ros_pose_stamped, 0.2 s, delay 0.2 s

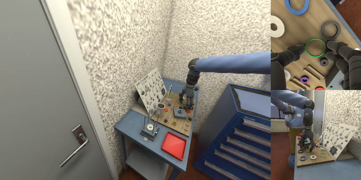R 854 -272 42, -1 -1 -100, -93 -35 1, 53, tips 0 -38 176, 15 37 178, -15 37 178. Base. Camera 144 12 618, 81 17 -56, 20 -98 0
pose: {position: {x: 0.8542, y: -0.2724, z: 0.0422}, orientation: {x: 0.823, y: -0.568, z: -0.001, w: 0.008}}
gripper: {position: 0.0527}
thumb: {thumb_x: 0.0000, thumb_y: -0.0382, thumb_z: 0.1765}
index: {index_x: 0.0152, index_y: 0.0370, index_z: 0.1780}
middle: {middle_x: -0.0152, middle_y: 0.0370, middle_z: 0.1779}
base: {forward: 0.0000, left: 0.0000, turn_left: 0.000}

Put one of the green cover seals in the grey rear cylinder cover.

pose: {position: {x: 0.8544, y: -0.2724, z: 0.0421}, orientation: {x: 0.823, y: -0.568, z: -0.001, w: 0.008}}
gripper: {position: 0.0148}
thumb: {thumb_x: 0.0000, thumb_y: -0.0215, thumb_z: 0.1766}
index: {index_x: 0.0152, index_y: 0.0208, index_z: 0.1781}
middle: {middle_x: -0.0152, middle_y: 0.0207, middle_z: 0.1779}
